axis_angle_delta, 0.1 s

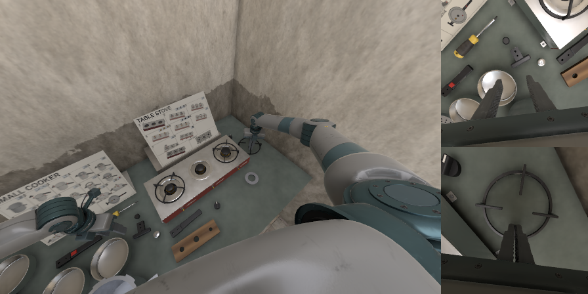R 652 -452 37, 0 0 -100, -42 -91 0, 5. L 365 329 187, 0 0 -100, -26 -97 0, 53. Base. Camera 126 -26 853, 58 -22 -78, -35 -94 0

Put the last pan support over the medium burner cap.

right position: 0.0 0.1 2.4; rotation: 0.10 0.48 0.87 0.1; gripper: 0.0
left position: 0.0 0.0 0.0
base: 0.0 0.0 0.0
